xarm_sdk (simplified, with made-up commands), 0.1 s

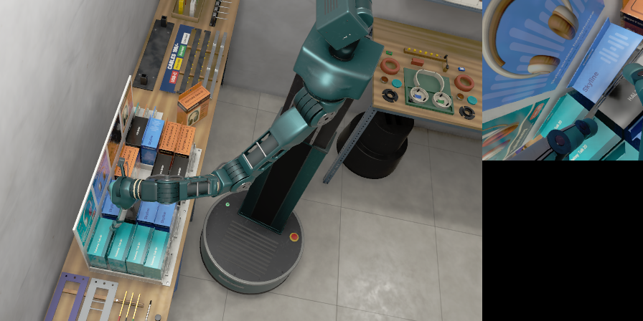R 506 -449 238, 14 -51 -85, -22 82 -53, 117, tips 0 35 135, 72 41 152, -71 41 152. Base. Camera 990 2 1594, -52 -9 -85, -41 90 15
arm.set_servo_cartesian([506.0, -448.9, 237.6, -148.0, 0.2, -164.6])
arm.set_gripper_position(670)
arm.move_thumb(0.0, 34.8, 134.9)
arm.move_index(71.6, 41.3, 152.0)
arm.move_middle(-71.2, 41.1, 152.0)
base.move(0.0, 0.0, 0.0)

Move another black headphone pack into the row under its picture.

arm.set_servo_cartesian([464.2, -444.7, 233.9, -148.1, 0.0, -164.8])
arm.move_thumb(0.0, 35.4, 134.9)
arm.move_index(71.3, 41.3, 152.1)
arm.move_middle(-70.7, 40.8, 151.9)
